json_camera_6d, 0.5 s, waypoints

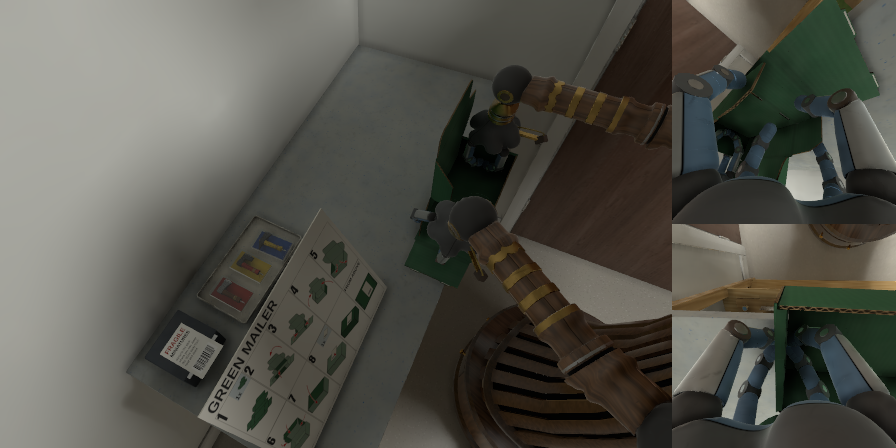R 409 -178 1176, 9 44 89, -94 32 -6, 9, tips 0 -16 174, 13 3 173, 3 12 172, -12 -5 172. L 279 20 1033, 13 10 99, -41 91 -4, 45, tips 0 34 179, 80 0 178, 0 -30 179, -83 0 179. Base. Camera 972, -7 -50 -86
{"right": {"position": [0.409, -0.178, 1.176], "rotation": [0.316, 0.837, -0.446, -0.944, 0.324, -0.060], "gripper": 0.009, "thumb": [0.000, -0.016, 0.174], "index": [0.013, 0.003, 0.173], "middle": [0.003, 0.012, 0.172], "ring": [-0.012, -0.005, 0.172]}, "left": {"position": [0.279, 0.020, 1.033], "rotation": [0.904, 0.398, -0.156, -0.408, 0.912, -0.040], "gripper": 0.045, "thumb": [0.000, 0.034, 0.179], "index": [0.080, 0.000, 0.178], "middle": [0.000, -0.030, 0.179], "ring": [-0.083, 0.000, 0.179]}, "base": [0.000, 0.000, 0.000]}

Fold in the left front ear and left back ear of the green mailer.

{"right": {"position": [0.410, -0.171, 1.184], "rotation": [0.313, 0.838, -0.447, -0.945, 0.323, -0.056], "gripper": 0.000, "thumb": [0.000, 0.001, 0.163], "index": [-0.012, 0.000, 0.155], "middle": [0.000, -0.010, 0.156], "ring": [0.010, 0.000, 0.156]}, "left": {"position": [0.280, 0.011, 1.035], "rotation": [0.908, 0.385, -0.165, -0.385, 0.922, 0.032], "gripper": 0.000, "thumb": [0.000, 0.006, 0.166], "index": [0.027, 0.000, 0.168], "middle": [0.000, 0.011, 0.159], "ring": [-0.029, 0.000, 0.169]}, "base": [0.000, 0.000, 0.000]}
